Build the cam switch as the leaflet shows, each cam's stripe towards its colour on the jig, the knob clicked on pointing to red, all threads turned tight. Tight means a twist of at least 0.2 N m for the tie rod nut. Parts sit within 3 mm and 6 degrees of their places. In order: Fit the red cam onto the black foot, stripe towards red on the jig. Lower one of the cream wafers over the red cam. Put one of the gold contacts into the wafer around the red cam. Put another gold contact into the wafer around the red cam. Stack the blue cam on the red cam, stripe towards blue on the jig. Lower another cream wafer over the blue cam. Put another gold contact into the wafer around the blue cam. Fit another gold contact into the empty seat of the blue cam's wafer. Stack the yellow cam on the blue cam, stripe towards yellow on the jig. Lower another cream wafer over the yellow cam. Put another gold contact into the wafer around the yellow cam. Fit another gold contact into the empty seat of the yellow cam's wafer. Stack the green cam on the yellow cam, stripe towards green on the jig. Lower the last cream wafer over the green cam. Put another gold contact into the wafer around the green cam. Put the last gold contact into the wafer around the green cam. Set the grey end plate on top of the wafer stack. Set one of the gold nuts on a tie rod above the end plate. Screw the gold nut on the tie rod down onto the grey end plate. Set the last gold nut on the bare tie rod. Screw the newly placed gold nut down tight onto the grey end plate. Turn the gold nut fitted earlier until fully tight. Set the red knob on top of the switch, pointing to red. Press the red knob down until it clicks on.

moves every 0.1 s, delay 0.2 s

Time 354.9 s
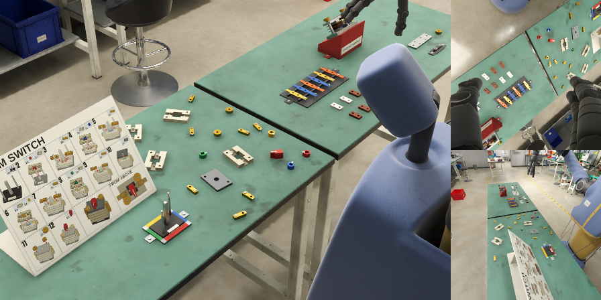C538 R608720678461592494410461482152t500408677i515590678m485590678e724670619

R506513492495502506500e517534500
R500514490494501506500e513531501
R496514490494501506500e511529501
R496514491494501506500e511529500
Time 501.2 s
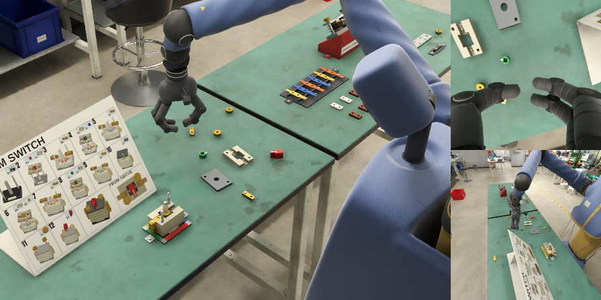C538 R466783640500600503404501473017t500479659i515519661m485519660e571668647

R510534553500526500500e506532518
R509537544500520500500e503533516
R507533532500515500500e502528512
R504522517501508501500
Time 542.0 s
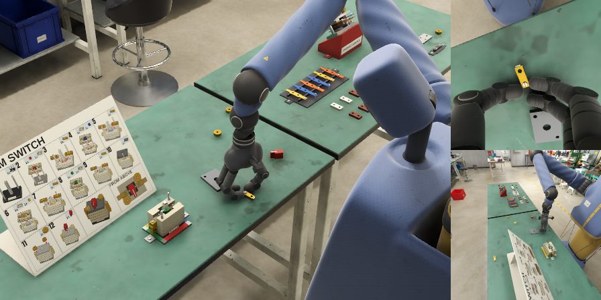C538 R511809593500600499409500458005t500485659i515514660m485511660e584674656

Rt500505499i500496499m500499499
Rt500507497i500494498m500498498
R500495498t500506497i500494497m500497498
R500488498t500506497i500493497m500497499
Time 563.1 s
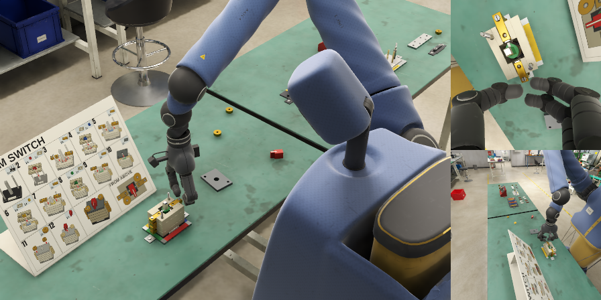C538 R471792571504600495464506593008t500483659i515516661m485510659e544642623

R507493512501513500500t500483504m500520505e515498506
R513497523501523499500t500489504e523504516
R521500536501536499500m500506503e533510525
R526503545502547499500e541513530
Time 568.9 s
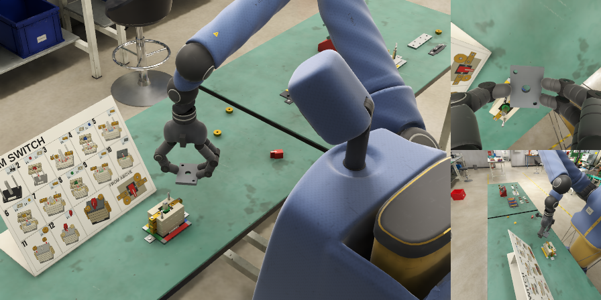C538 R472779577501600500599499484046t500465660i515534661m485534661e553650636

R480506470500529501500e470511491
R487508480499520500500e479511496
R493507487499512500500e487510499
R497504494
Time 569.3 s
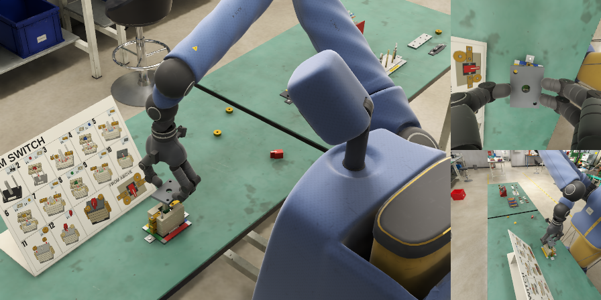C538 R461781562501600501580500440046t500465660i515534661m485534661e536653629

R499501497500501501500
R500499499
hold
hold
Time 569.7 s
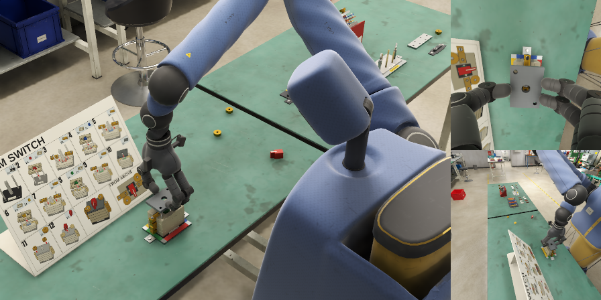C538 R459783559501600500573499432046t500465660i515534661m485534661e533655628

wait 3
R501500499
R501500499500500499500
R501501500499499498500
R500502500
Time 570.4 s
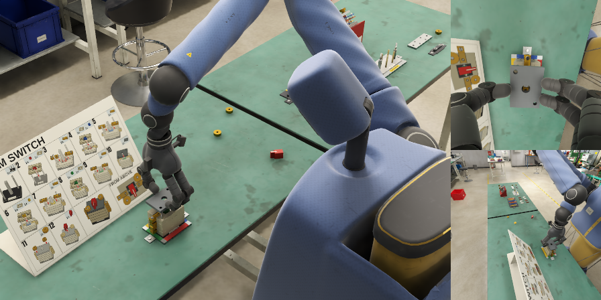C538 R459783559500600500573499432046t500465660i515534661m485534661e533656628

R500504499500500500500
R500504498
R500504499
R500504499
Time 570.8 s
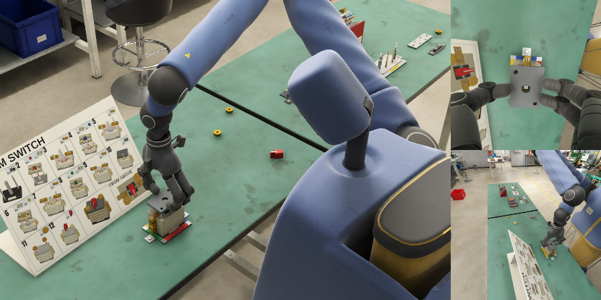C538 R459784559502600499574498432046t500465660i515534661m485534661e532657629

R500504498
R500504498
R500504499
R500505499
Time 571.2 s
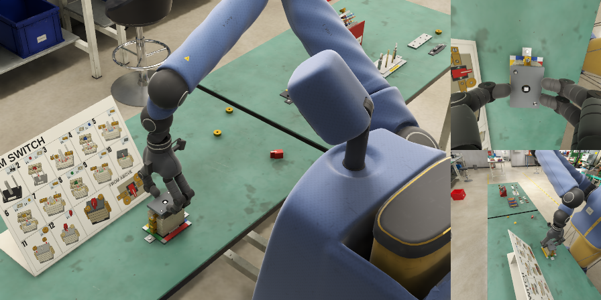C538 R459787559502600499574498432046t500465660i515534661m485534661e531658629

R500505498
R500499499
R500496499
hold
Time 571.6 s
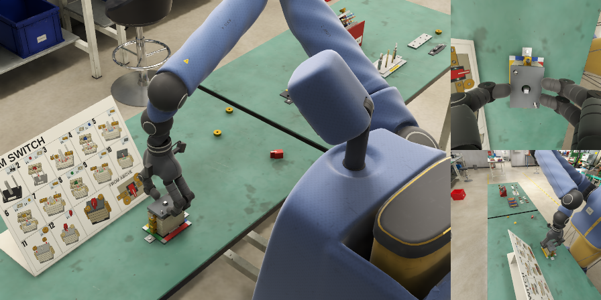C538 R459789559502600499574498432046t500465660i515534661m485534661e530660630

hold
hold
hold
hold
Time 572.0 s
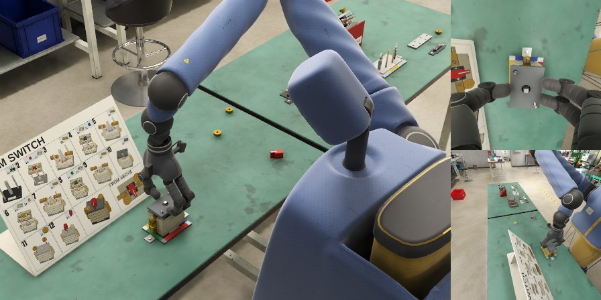C538 R459788559502600499574498432046t500465660i515534661m485534661e531659630

R500500498
R500502498
R500503498
R500503498
R500502498
hold
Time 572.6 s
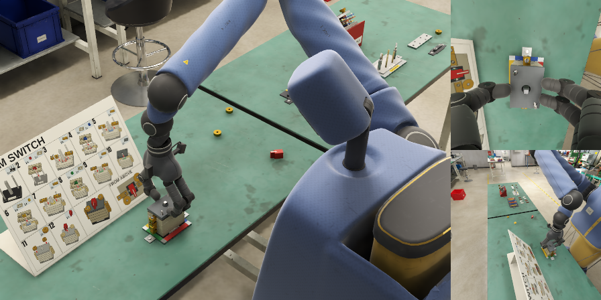C538 R459789559502600499574498432046t500465660i515534661m485534661e530660630

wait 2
Rt500503499i500497499m500497499
Rt500499500i500499500m500499500
Rt500498503i500502503m500502503
Rt500497504i500503505m500503505
Rt500496507i500505507m500505507
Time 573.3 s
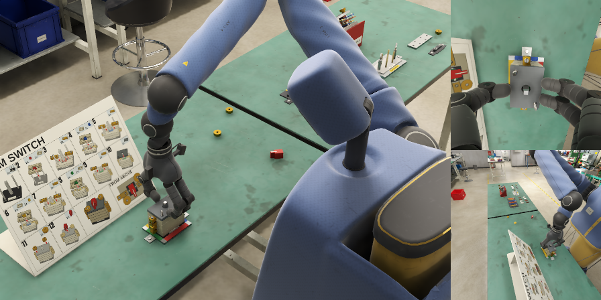C538 R459790559502600499574498432047t500464660i515534661m485534661e530661630

Rt500497505
Ri500502503m500502503
Rt500499501i500501501m500501501
Rt500499500
Ri500501500m500501500
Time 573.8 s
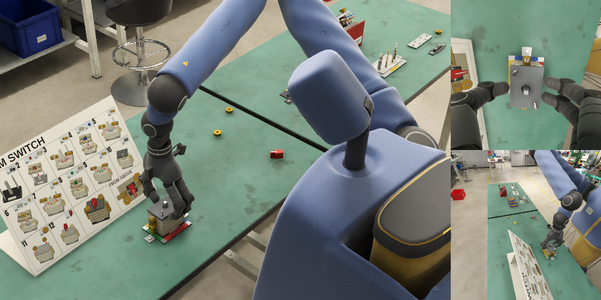C538 R459790559502600499574498432057t500460667i515539669m485539669e530661630

R500497499t500499500
R500495499
R500492499
R500490498
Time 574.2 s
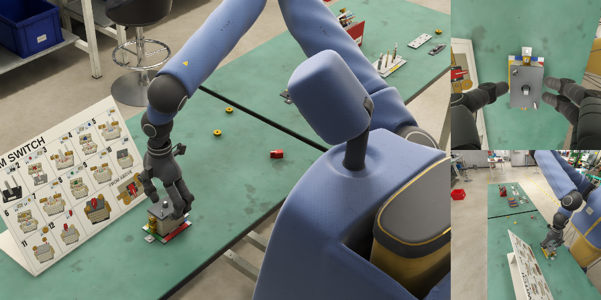C538 R459790559502600499574498432058t500459667i515540669m485540669e530660630

R500485498
R500479499
R500478499
R500483499
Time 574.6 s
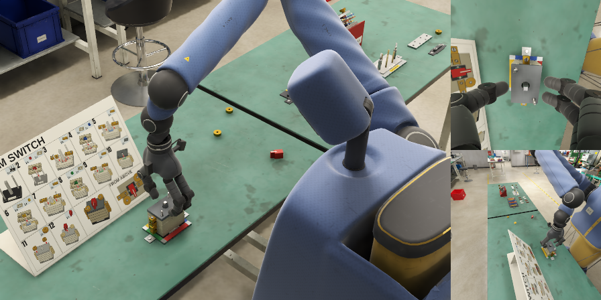C538 R459786559502600499574498432059t500458668i515540669m485540669e532658630

R499490498e504494498
hold
R500498499
hold
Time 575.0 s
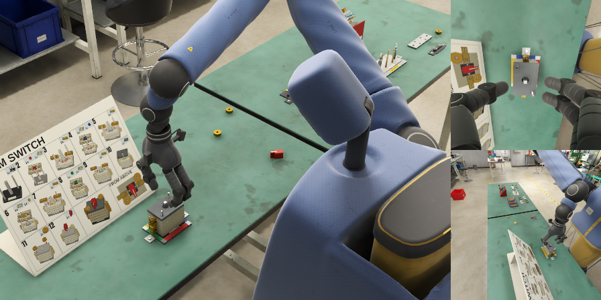C538 R460779559502600499574498432059t500458668i515540669m485540669e535654628

hold
Rt500497502i500503502m500503502
Rt500485508i500513507m500513507
Rt500468511i500526510m500526510
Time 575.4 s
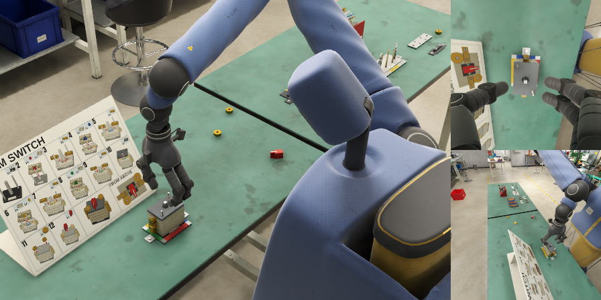C538 R460778559502600499574498432059t500458668i515540669m485540669e535654628

Rt500461508i500537508m500537508
Rt500469502i500532503m500532503
hold
Rt500490497i500511498m500511498
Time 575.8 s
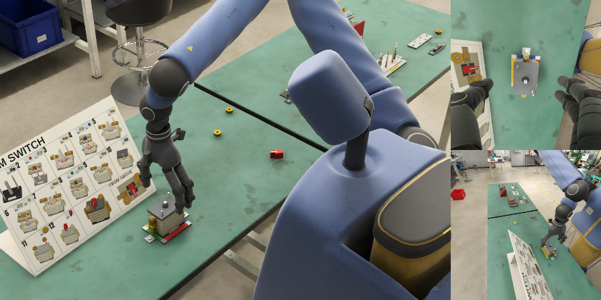C538 R460778559502600499574498432130t500421679i515574680m485574680e535654628

Ri500506499
Rt500497499m500504499
R501498502t500508500i500491500m500492500
R502496508500501500500t500513500i500488500m500488500
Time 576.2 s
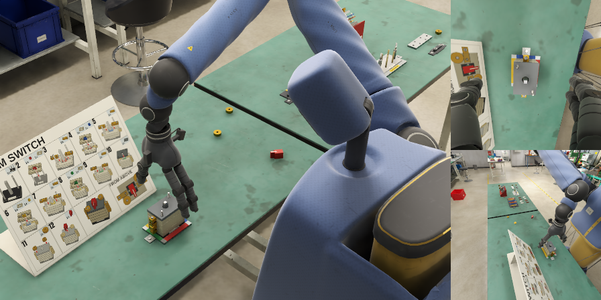C538 R460778559502600499574498432152t500408676i515590678m485589678e535654628

R506495519500503500500t500512500i500489500m500489500
R511497533500506500500t500509499i500490499m500490499
R515498545500507500500t500507500i500489500m500489500e535504522
R517499553501508500500t500506500i500489500m500489500e540504523
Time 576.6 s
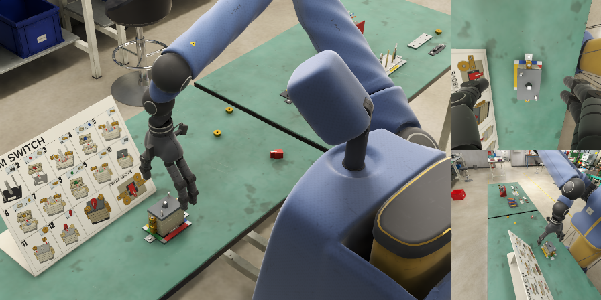C538 R461777565502600499571498430134t500421677i515577679m485577679e539654631

R518499556501509500500t500506500i500489500m500488500e541506523
R518499557501509500500t500507500i500489500m500489500e541508522
R518499557501508500500t500508500i500489500m500489500e540508520
R518499557501508500500t500508500i500489500m500488500e538508517
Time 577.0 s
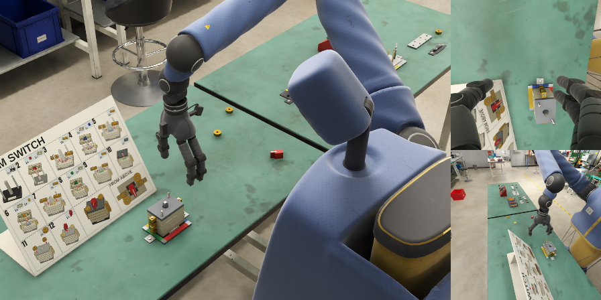C538 R469777589501600498562498422111t500429677i515563678m485563678e556656641

R518499557501508500500t500509500i500489500m500488500e537508515
R518499557502507500500t500509500i500488500m500488500e535509513
R518499557502506500500t500509500i500488500m500488500e532508510
R517499557502506500500t500509500i500488500m500488500e530508509
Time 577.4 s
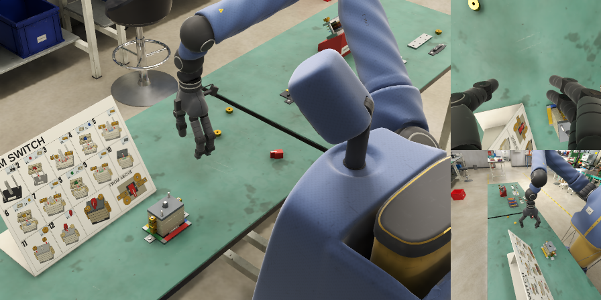C538 R477777615501600498552498415087t500439677i515550678m485549678e574659648

R517498557502506500500t500509500i500488500m500488500e529509509
R518498557501507500500t500511500i500488500m500488500e526509508
R518499558501508499500t500512500i500489500m500494500e523509507
R518499557502508500500t500512500i500494500m500494500e520509506
